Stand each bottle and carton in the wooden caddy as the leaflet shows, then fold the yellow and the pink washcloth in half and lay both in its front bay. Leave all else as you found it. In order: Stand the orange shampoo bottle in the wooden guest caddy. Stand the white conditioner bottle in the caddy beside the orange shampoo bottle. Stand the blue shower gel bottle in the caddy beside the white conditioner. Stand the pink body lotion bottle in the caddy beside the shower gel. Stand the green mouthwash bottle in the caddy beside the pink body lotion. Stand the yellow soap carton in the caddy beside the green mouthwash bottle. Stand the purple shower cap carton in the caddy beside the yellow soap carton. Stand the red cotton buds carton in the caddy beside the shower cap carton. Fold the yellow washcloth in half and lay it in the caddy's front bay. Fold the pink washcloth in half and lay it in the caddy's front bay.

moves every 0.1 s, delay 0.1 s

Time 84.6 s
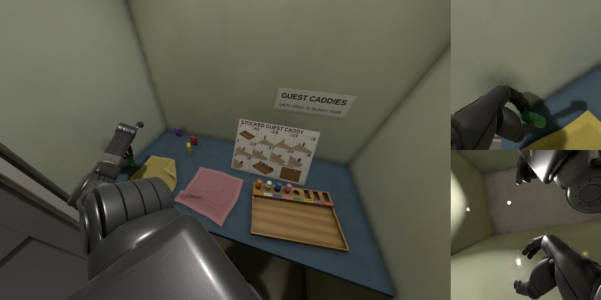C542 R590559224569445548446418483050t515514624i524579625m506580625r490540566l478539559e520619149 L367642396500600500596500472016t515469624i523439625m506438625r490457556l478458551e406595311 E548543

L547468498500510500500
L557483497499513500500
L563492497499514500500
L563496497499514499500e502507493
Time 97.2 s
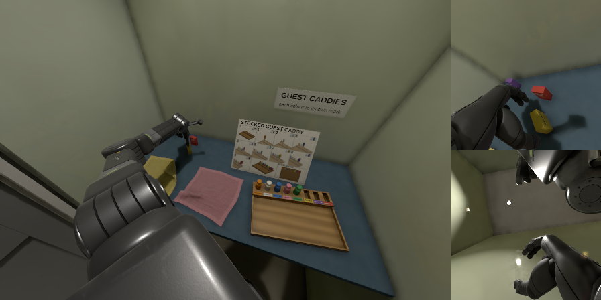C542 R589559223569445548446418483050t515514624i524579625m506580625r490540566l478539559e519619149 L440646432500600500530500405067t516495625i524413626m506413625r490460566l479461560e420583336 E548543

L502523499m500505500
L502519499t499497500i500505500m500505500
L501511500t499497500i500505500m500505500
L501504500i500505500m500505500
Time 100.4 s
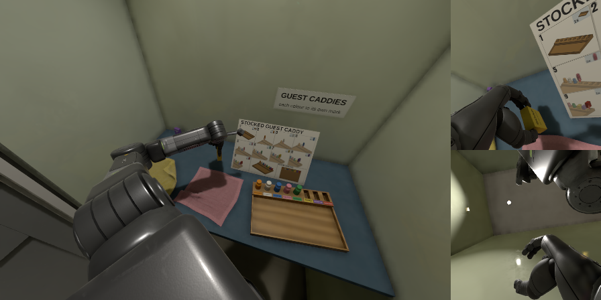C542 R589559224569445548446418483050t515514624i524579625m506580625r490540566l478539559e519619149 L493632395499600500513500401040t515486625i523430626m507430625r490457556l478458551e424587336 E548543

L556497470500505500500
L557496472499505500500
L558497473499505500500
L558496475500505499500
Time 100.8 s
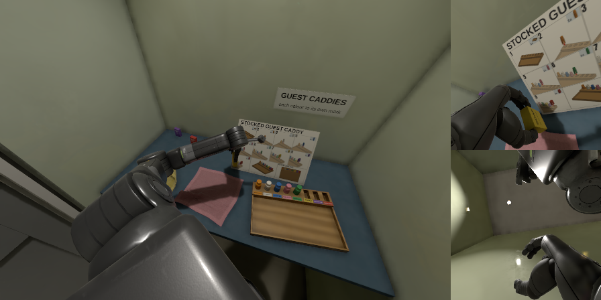C542 R589559224569445548446418483050t515514624i524579625m506580625r490540566l478539559e519619149 L514631384500600500507500400040t515486625i523430626m507430625r490457556l478458551e439597338 E548543

L559497475500505499500e551513502
L559496476500505500500
L558496478500504500500
L558497478500505500500
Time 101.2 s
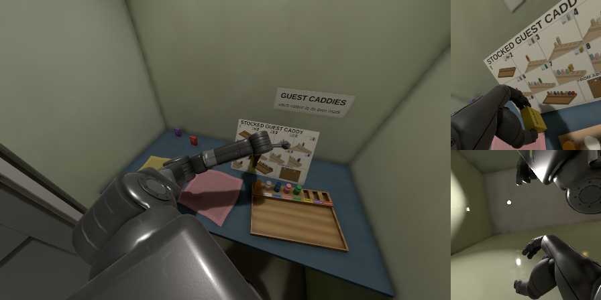C542 R589560224569445548446418483050t515514624i524579625m506580625r490540566l478539559e519619149 L535630375500600500500500400040t515486625i523430626m507430625r490457556l478458551e458603339 E548543

L558497477500505500500
L559496477500505500500
L558496477500505500500e552496492
L558496477500505499500e551493490
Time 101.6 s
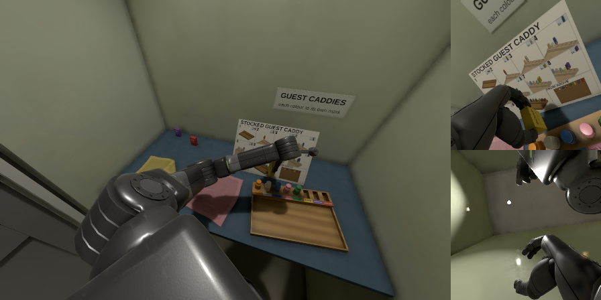C542 R589560224569445548446418483050t515514624i524579625m506580625r490540566l478539559e519619149 L560628365499600500493500400040t515486625i523430626m507430625r490457556l478458551e483605336 E548543

L558496477500505499500e550491488
L557497478500504499500e550489485
L557498478500504500500
L553503479500504500500
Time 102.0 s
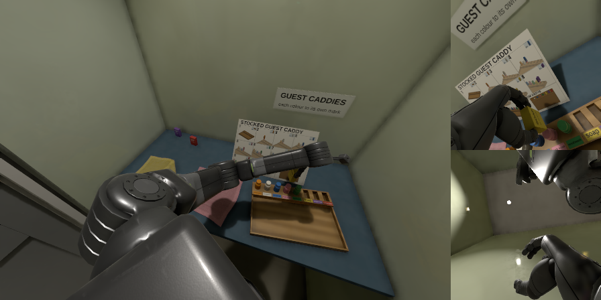C542 R589560224569445548446418483050t515514624i524579625m506580625r490540566l478539559e518619149 L578628358500600500488500401040t515486625i523430626m507430625r490457556l478458551e497602332 E548543

L548511481500505500500
L537523485
L524532490500502499500
L513536496
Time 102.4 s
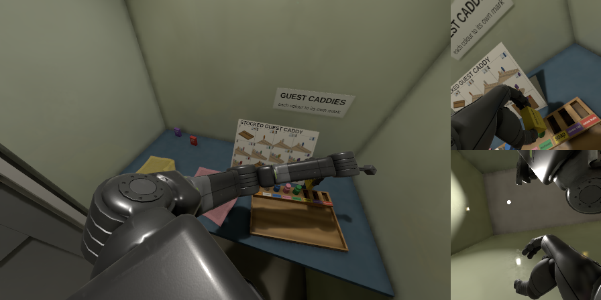C542 R589560224569445548446417483050t515514624i524579625m506580625r490540566l478539559e518619149 L595633351499600500484500401040t515486625i523430626m507430625r490457556l478458551e512598324 E548543

L504535499500501499500
L500526500
hold
L499503501
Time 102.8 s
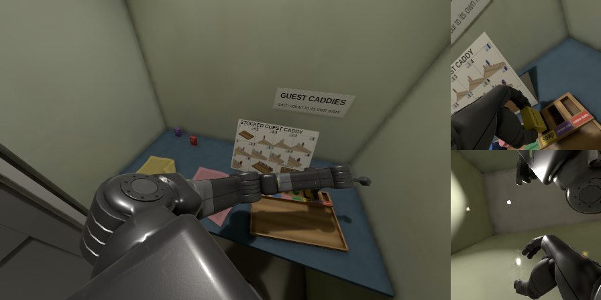C542 R589560224569445548446417483050t515514624i524579625m506580625r490540566l478539559e518619149 L598645350500600500482500402040t515486625i523430626m507430625r490457556l478458551e514601319 E548543

hold
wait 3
L498500501
Li500505499m499505499
hold
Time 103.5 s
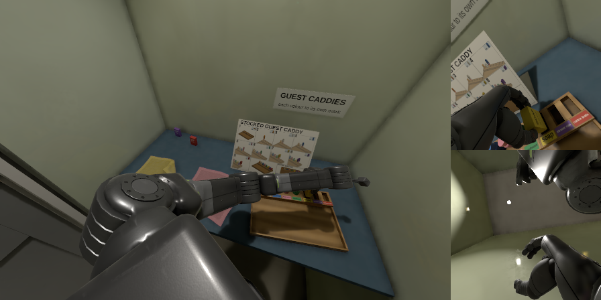C542 R589560224569445548446418483050t515514624i524579625m506580625r490540566l478539559e518619149 L597645350500600500482500402040t515486625i524430626m506430625r490457556l478458551e513601319 E548543

hold
hold
L500500501
L500501501499501500500
L500501501498501500500
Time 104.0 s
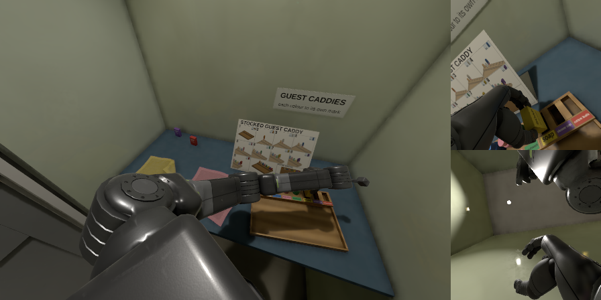C542 R589560224569445548446418483050t515514624i524579625m506580625r490540566l478539559e518619149 L597646350500600500482500402040t515486625i524430626m506430626r490457556l478458551e513601320 E548543

L500501501498501500500
L500502501
L500502501
L500502500
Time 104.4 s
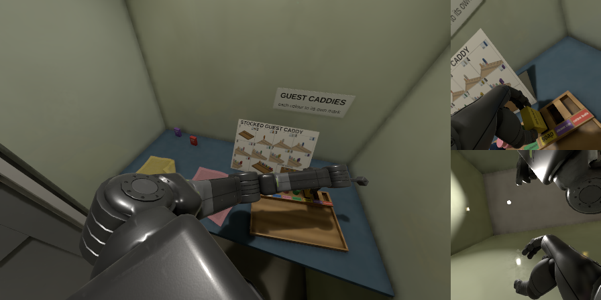C542 R589560224569445548446418483050t515514624i524579625m506580625r490540566l478539559e518619149 L597646350500600498481498402040t515486625i524430626m506430626r490457556l478458551e513601320 E548543

L500503500
L500503500
L500503501
L499503501
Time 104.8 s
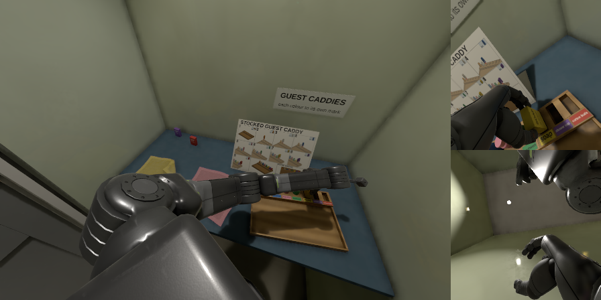C542 R589560224569445548446418483050t515514624i524579625m506580625r490540566l478539559e518619149 L598648350500600498481498402040t515486625i524430626m506430626r490457556l478458551e513601319 E548543

L499504501
L499505500
L499507501
L499499501
